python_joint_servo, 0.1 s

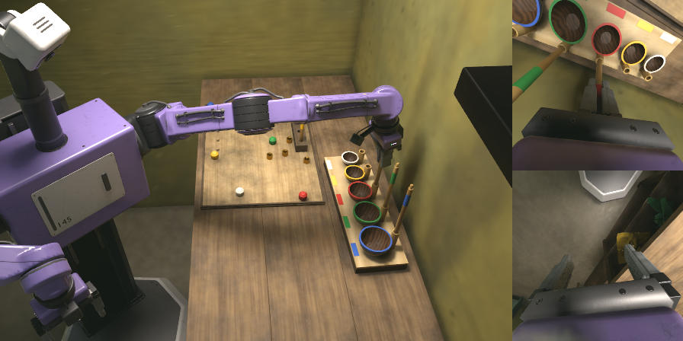R joints 158 40 38 133 -30 -76 81, 355 -161 182, 0 0 -100, 0 100 0, 94. L joints 116 21 -67 51 76 -85 23, 494 701 183, 9 16 -98, -88 47 0, 11. Torso joints 695. Base. Camera 930 -194 1058, -52 49 -70, 68 73 0
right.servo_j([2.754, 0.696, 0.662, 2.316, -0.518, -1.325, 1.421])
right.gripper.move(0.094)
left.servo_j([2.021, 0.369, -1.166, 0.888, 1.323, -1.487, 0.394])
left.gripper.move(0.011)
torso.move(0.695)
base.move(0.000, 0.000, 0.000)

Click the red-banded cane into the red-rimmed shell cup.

left.servo_j([2.011, 0.369, -1.159, 0.898, 1.323, -1.468, 0.381])
left.gripper.move(0.000)
